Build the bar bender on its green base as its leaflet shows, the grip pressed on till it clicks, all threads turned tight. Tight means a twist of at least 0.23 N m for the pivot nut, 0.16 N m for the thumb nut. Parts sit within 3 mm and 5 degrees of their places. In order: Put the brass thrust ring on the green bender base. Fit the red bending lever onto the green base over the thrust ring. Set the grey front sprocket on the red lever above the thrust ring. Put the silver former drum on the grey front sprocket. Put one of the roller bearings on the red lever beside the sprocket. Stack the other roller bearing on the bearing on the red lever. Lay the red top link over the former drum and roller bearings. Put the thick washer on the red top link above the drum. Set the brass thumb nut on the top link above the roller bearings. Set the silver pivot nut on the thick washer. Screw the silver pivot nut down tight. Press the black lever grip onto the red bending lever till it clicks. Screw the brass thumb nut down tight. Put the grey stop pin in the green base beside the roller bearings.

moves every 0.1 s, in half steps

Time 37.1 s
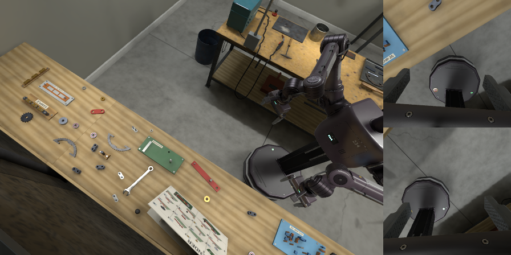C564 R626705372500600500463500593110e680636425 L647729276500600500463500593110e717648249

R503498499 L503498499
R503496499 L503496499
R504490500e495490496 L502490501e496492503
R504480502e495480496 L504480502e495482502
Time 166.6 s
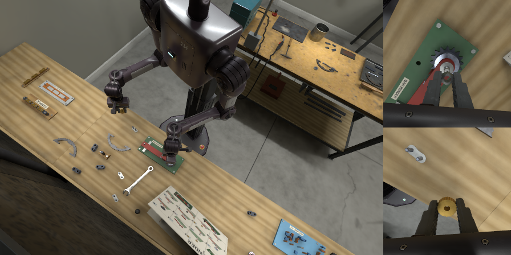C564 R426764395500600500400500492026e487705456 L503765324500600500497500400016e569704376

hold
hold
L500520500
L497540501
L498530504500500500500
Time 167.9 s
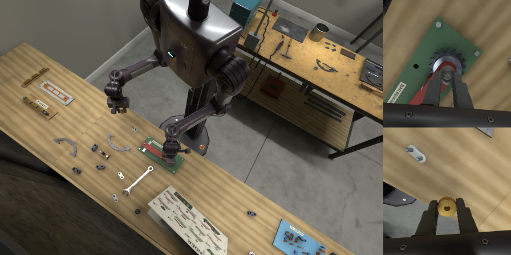C564 R426764395500600500400500492026e487705456 L503771325500600500497500400016e563704382

L502506501
L502508501
L502508501
L502498501
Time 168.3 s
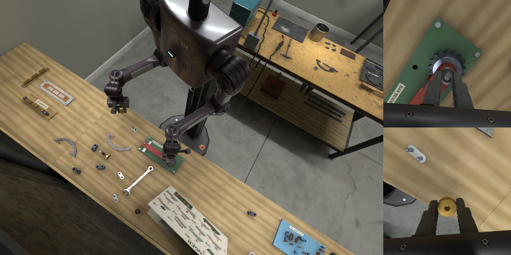C564 R427764395500600500400500492026e487705456 L503772324500600500497500400016e562704383

hold
hold
hold
hold
hold
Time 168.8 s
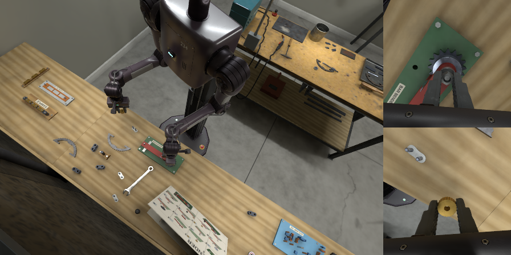C564 R426764395500600500400500492026e487705455 L503772324500600500497500400016e562704383

L502498501500550500500
L502498501500600500500
L502498501500616500500
L502498501500618500500
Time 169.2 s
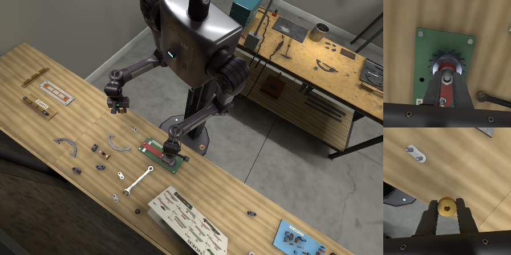C564 R426764395500600500400500492026e487705455 L503772325500600500442500418016e567703382

L502498501500616500500
L502498501500616500500
L500498500500616500500
L500498500500616500500
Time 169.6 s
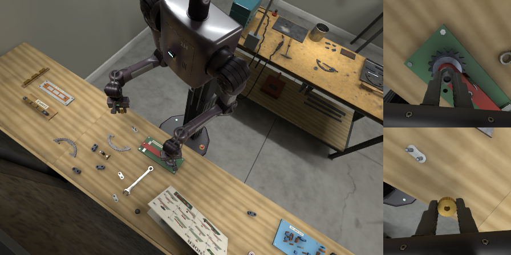C564 R426764395500600500400500492026e487705455 L503772325500600500400500494016e571702382

L500498500500616500500
L500498500500616500500
L500498500500616500500
L500498500500616500500
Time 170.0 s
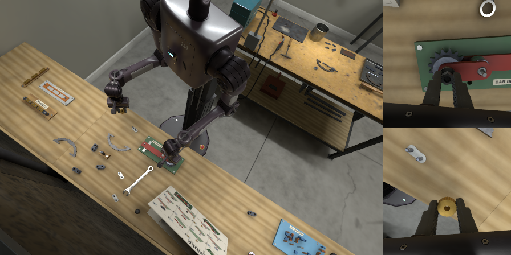C564 R426764395500600500400500492026e487705455 L503772325500600500432500574016e572702381

L499498502500616500500
L499498502500616500500
L499498502500616500500
L499498502500618500500
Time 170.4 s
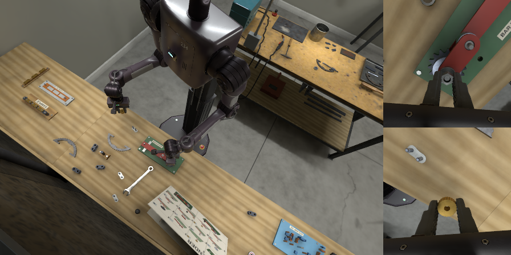C564 R426764395500600500400500492026e487705455 L503772324500600500514500599016e573703377

L499498502500618500500
L499498502500616500500
L499498502500614500500
L499498502500604500510
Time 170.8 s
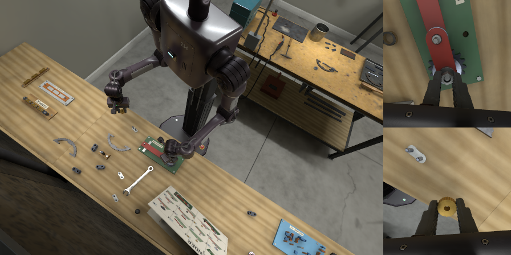C564 R426764395500600500400500492026e487705455 L503772324500600500586500551016e572704370

L499498502500564500509
L501498503500522500500
hold
hold
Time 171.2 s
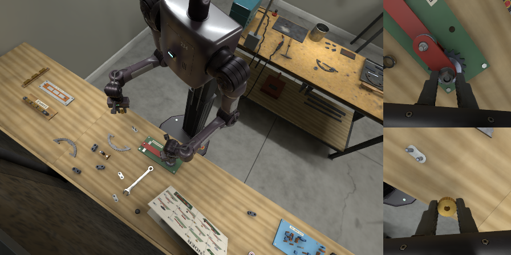C564 R426764395500600500400500492026e487705456 L503772325500600500597500524025e572704367

hold
L500500500
hold
hold
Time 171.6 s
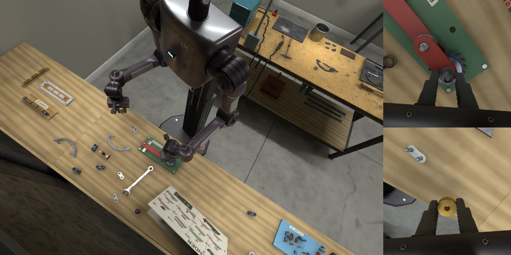C564 R426764395500600500400500492026e487705456 L503772324500600500597500525025e571704367

hold
L501500503500454500500
L501500503500408500500
L503498504500392500500
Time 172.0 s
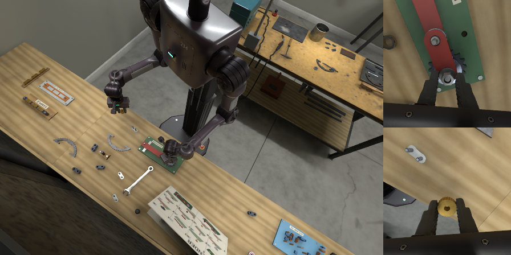C564 R426764395500600500400500492026e487705456 L503772325500600500577500564025e571704371

L502498501500390500500
L502498501500390500500
L500498500498390499500
L501500503498392499500
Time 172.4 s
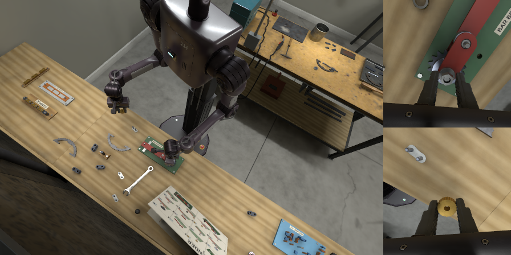C564 R426764395500600500400500492026e487705456 L503772325500600500503500600025e572703377

L502498501500392500500
L502498501500390500500
L501500503498390499500
L502500501498392499500
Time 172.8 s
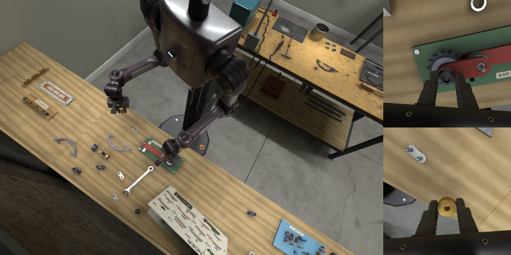C564 R426764395500600500400500492026e487705455 L503772325500600500428500569025e572702380

L503498499500392500500
L502498501500390500500
L502500501500390500500
L499500502500392500500
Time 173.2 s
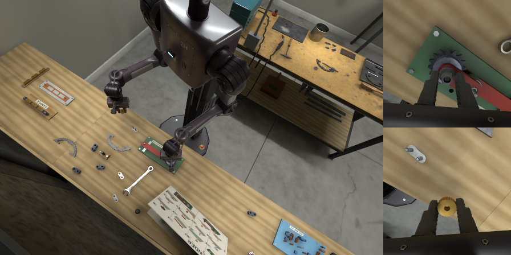C564 R426764395500600500400500492026e487705455 L503772325500600501400500493025e570702382

L499498502498392499500
L502498501498390499500
L504500500500390500500
L502500501500390500500
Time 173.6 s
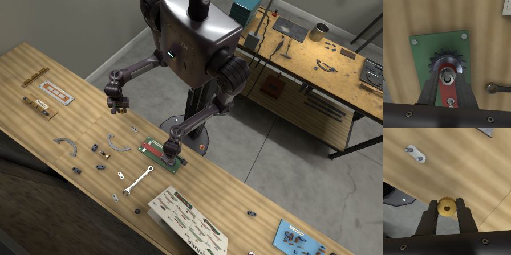C564 R426764395500600500400500492026e487705455 L503772325500600501439500421025e567703383

L500498500500398500483
L502498501501438498500
hold
L503500499498498499500
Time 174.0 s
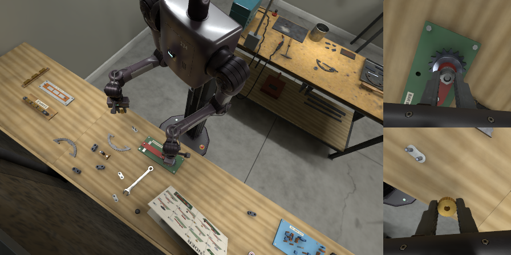C564 R426764395500600500400500492026e487705456 L503772325500600501473501404017e563704382

L502500501
hold
L502500501500510500500
L502500501500550500500
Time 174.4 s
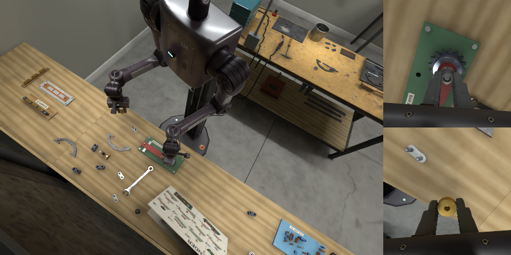C564 R426764395500600500400500492026e487705456 L503772325500600500466501406016e563704382

L502500501499592502500
L502500501500612500500
L502500501500616500500
L502500501500616500500
